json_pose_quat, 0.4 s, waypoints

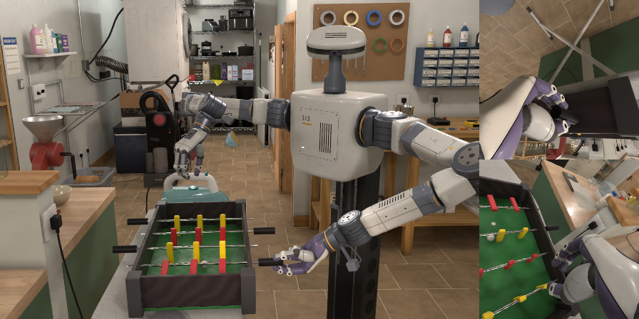R 486 -208 1127, 0 0 -100, 100 3 0, 24, tips 15 27 124, 24 66 125, 6 66 125, -10 40 66, -21 39 60. L 475 156 960, 77 -63 0, 26 31 91, 14, tips 15 -32 124, 24 -61 125, 6 -61 125, -10 -43 55, -22 -42 51. Base. Camera 1264 911 1537, -64 -73 -26, -75 66 -1
{"right": {"position": [0.486, -0.208, 1.127], "rotation": [0.002, 0.697, 0.717, 0.001], "gripper": 0.024, "thumb": [0.015, 0.027, 0.124], "index": [0.024, 0.066, 0.125], "middle": [0.006, 0.066, 0.125], "ring": [-0.010, 0.040, 0.066], "little": [-0.021, 0.039, 0.060]}, "left": {"position": [0.475, 0.156, 0.960], "rotation": [0.688, 0.562, 0.429, 0.163], "gripper": 0.014, "thumb": [0.015, -0.032, 0.124], "index": [0.024, -0.061, 0.125], "middle": [0.006, -0.061, 0.125], "ring": [-0.010, -0.043, 0.055], "little": [-0.022, -0.042, 0.051]}, "base": [0.000, 0.000, 0.000]}

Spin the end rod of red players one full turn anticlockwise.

{"right": {"middle": [0.006, 0.065, 0.125]}, "left": {"position": [0.475, 0.157, 0.959], "rotation": [0.706, 0.448, 0.548, -0.001], "gripper": 0.000, "thumb": [0.017, -0.048, 0.119], "index": [0.022, -0.051, 0.122], "middle": [0.006, -0.053, 0.122], "ring": [-0.010, -0.043, 0.056], "little": [-0.021, -0.041, 0.051]}}
